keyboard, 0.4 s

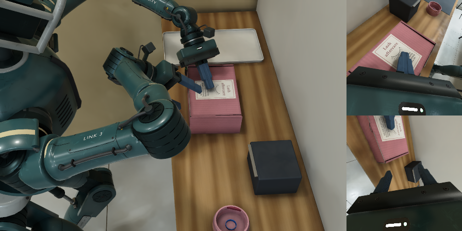R 34 835 794, 76 64 10, 64 -76 2, 70. L 104 919 924, 34 63 -70, -90 0 -44, 0. Base. Camera 1007, 0 75 66, 100 0 0

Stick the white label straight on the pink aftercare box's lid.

L> a26 f2
